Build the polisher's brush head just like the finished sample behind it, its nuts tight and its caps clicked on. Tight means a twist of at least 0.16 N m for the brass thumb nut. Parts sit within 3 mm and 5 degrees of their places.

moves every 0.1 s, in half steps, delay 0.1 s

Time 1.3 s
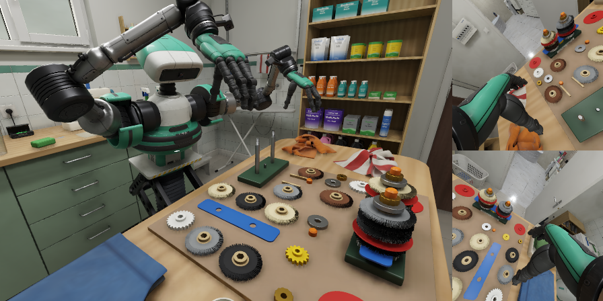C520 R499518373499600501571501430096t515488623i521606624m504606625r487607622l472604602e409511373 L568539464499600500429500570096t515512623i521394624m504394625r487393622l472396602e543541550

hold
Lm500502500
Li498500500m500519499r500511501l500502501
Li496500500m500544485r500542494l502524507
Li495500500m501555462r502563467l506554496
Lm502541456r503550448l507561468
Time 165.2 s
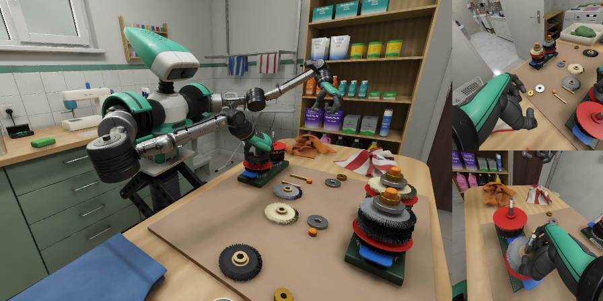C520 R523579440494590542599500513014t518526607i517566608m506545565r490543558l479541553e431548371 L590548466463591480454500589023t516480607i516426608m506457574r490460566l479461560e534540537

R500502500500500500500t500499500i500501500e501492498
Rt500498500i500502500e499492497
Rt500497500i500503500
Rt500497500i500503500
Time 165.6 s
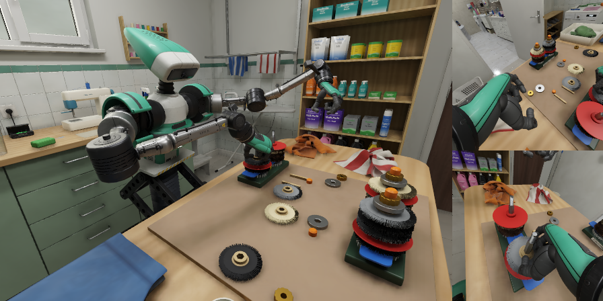C520 R523580440494590542599500513016t518525607i517567608m506545565r490543558l479541553e431547371 L590548466463591480454500589023t516480607i516426608m506457574r490460566l479461560e534541537

Rt499495500i499506500m500499502r500500502l500499501
Rt499497500m500499505
Ri499503499m500499507r500497504l501498503
R500492500m500500506r500498504l501498503
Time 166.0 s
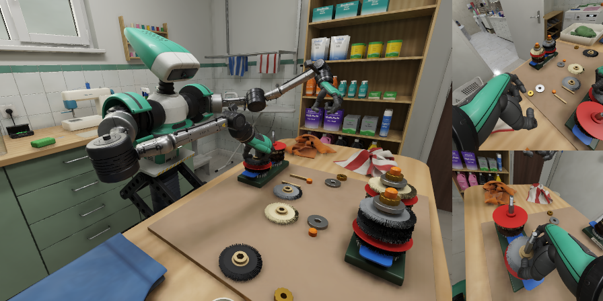C520 R523580440494590542599500513023t517520607i516573608m506544568r490542560l478540554e431547371 L590548466463591480454500589023t516480607i516426608m506457574r490460566l479461560e534540537

R499482502m500500504r500500503l501498503
R499460502r500501503l500500502
R499436502m500500501r500500502l500500502
R498422487m500500501r500500502
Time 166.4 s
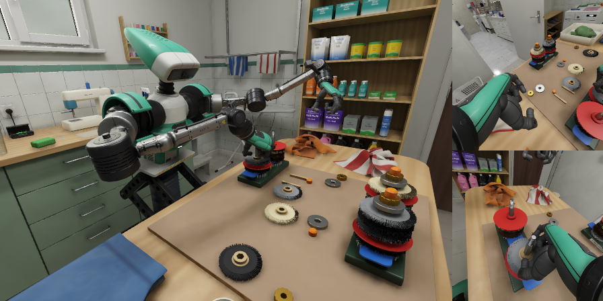C520 R523574440494590542599500513023t517520607i516574608m506543573r490541564l479539557e432545371 L590548466463591480454500589023t516480607i516426608m506457574r490460566l479461560e534540537

R493428467l500500502
R487454440r500499501
R480492416500502500500r500499501e450498486
R480520400e441508486
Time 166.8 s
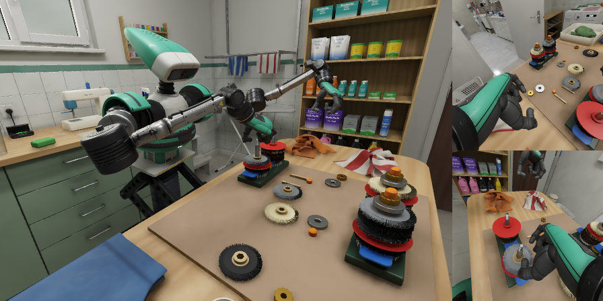C520 R522562432495591542599500513023t517520607i516574608m506543574r490540566l478539559e426542369 L591548466463591480454500589023t516480607i516426608m506457574r490460566l479461560e534540537

R479530397e444512490
R479530397
R478528399
R478528399
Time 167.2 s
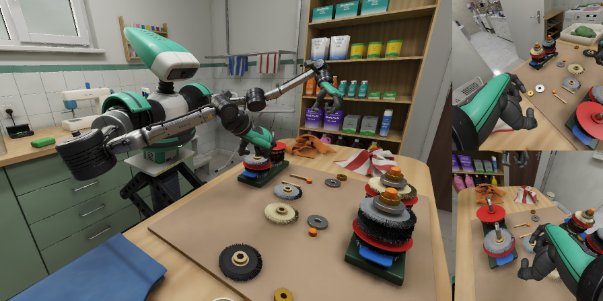C520 R518568410495590542599500512023t517520607i516574608m506543574r490540566l478539560e415545367 L590548466463591480454500589023t516480607i516426608m506457574r490460566l479461560e534540537

R479528397
R479528397
R478530399
R480528400499502502500e487500499
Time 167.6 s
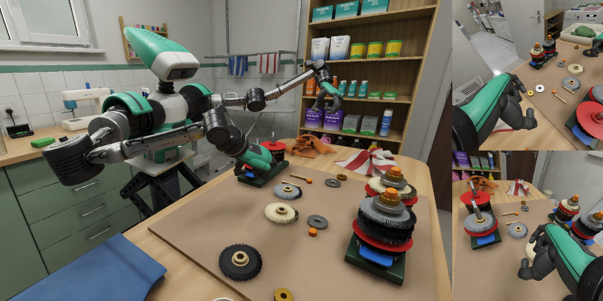C520 R514573391495590542599500512023t517520607i516574608m506543574r490540566l478539560e410547367 L590548466463591480454500589023t516480607i516426608m506457574r490460566l479461560e534540537

R480528400
R481526398
R478528399
R478528399
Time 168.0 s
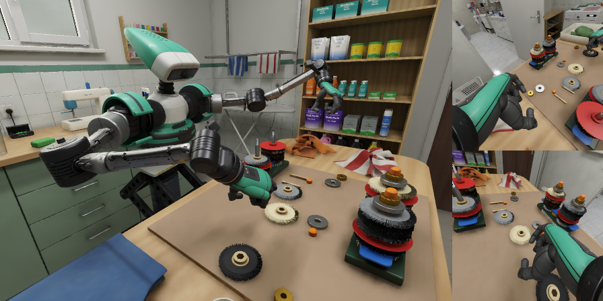C520 R509580366495590542599500511023t517520607i516574608m506543574r490540566l478539560e410548367 L590548466463591480454500589023t516480607i516426608m506457574r490460566l479461560e534540537

R480528400
R480528404
R482524412
R486518430498502499500
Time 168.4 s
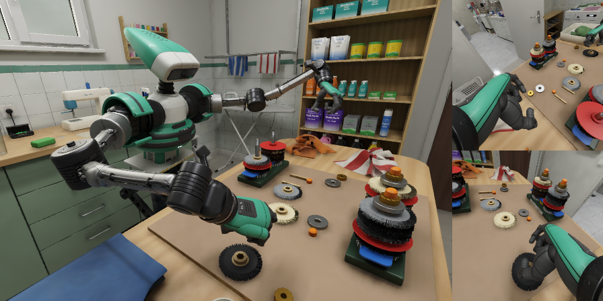C520 R505586348495590543599500511023t517520607i516574608m506543574r490540566l478539560e415550368 L590548466463591480454500589023t516480607i516426608m506457574r490460566l479461560e534540537

R491512454
R495506477
R498502492
hold
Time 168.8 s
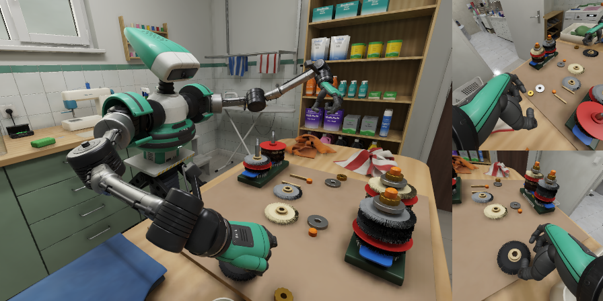C520 R503589337496591542599500511023t517520607i516574608m506543574r490540566l478539560e422550369 L590548466463591480454500589023t516480607i516426608m506457574r490460566l479461560e534540537

hold
hold
R499502506
R498508512e483498498
R495520525
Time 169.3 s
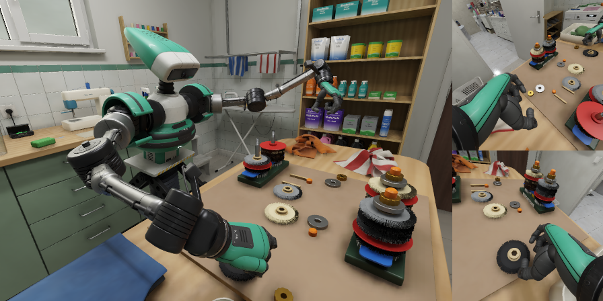C520 R503589337496591542599500511023t517520607i516574608m506543574r490540566l478539560e420550368 L591548466463591480454500589023t516480607i516426608m506457574r490460566l479461560e534540537

R493528533
R492536530
R496534520
R498528512
